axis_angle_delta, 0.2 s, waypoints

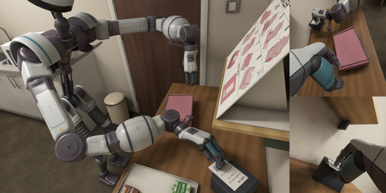R 927 -256 922, 62 -40 -67, 56 -36 74, 15, tips 22 40 153, 30 76 155, 6 75 155. L 714 190 1012, -12 28 -95, -39 87 31, 45, tips 21 -25 153, 30 -91 155, 6 -91 155. Base. Camera 937 -716 1576, -42 70 -58, 90 40 -16

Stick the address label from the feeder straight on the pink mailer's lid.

right gripper: 0.6; thumb: 0.0 0.4 0.0; index: 0.0 -0.5 0.0; middle: 0.0 -0.6 0.0
left gripper: 4.5; thumb: 0.0 0.0 0.0; index: 0.0 0.1 0.0; middle: 0.0 0.0 0.0
